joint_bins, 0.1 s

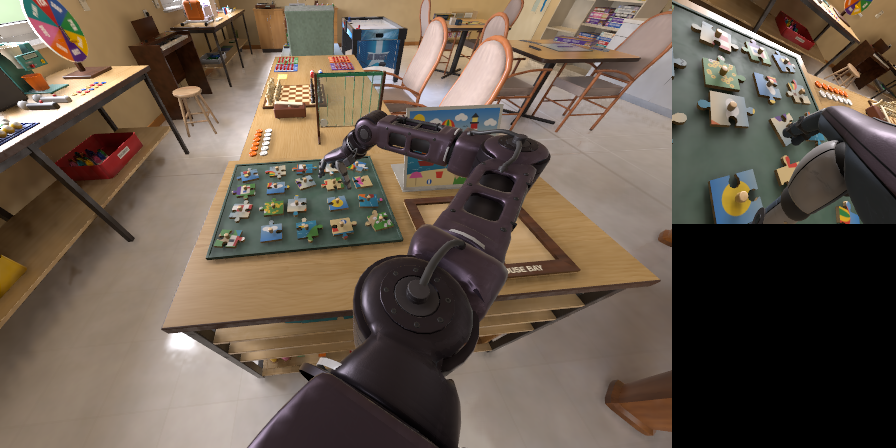R joints 86 107 -90 98 91 -49 -2, 361 -534 107, 0 0 -100, 99 -12 0, 81, tips 13 -11 103, 20 89 104, 5 90 105, -8 34 56, -18 33 51. Torso joints 591. Base. Head -60 48. Camera 89 -72 510, 34 -58 -74, -87 -50 0

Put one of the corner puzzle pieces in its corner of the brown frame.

128 128 128 128 128 128 128 255 128 128 128 128 128 128 128 128 128 128 128 128 128 128 128 128 128 128 128 128 128
